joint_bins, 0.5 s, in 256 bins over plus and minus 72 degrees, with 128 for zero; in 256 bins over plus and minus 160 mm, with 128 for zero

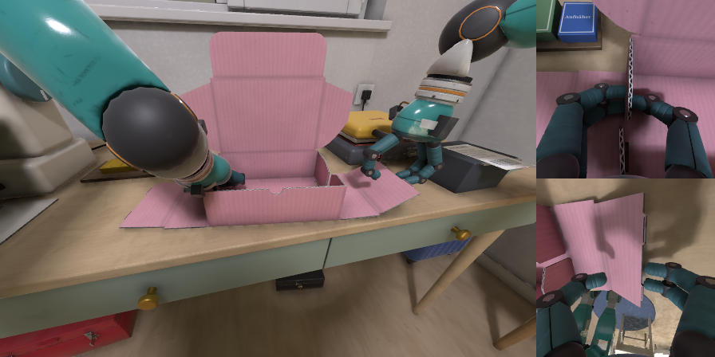R joints 85 71 -76 100 -87 68 -47, 493 -237 802, -1 17 -99, 7 -98 -17, 46, tips 0 -33 130, 12 31 131, -12 31 131. L joints 111 40 -123 117 -154 70 46, 516 109 775, 70 3 -71, 6 -100 2, 0, tips 0 9 128, 12 -6 130, -12 -6 131. Torso joints 431. Base. Head 0 31. Camera 191 0 990, 85 0 -52, 0 -100 0

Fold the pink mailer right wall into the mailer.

123 126 125 124 128 119 123 93 128 128 128 128 128 128 128 129 128 128 128 128 128 128 128 128 1 128 128 128 128 128 128 128 128 128 128 128 128 128 128 128
